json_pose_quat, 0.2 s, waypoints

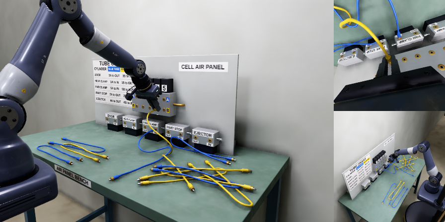R 665 -31 186, 57 1 -82, -2 100 0, 12. Base. Camera -146 -756 390, 76 62 -20, 63 -77 -1
{"arm": {"position": [0.665, -0.031, 0.186], "rotation": [0.300, -0.009, 0.954, 0.003], "gripper": 0.012}, "base": [0.000, 0.000, 0.000]}

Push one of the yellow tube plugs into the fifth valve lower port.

{"arm": {"position": [0.673, -0.031, 0.175], "rotation": [0.301, -0.009, 0.953, 0.004], "gripper": 0.000}}
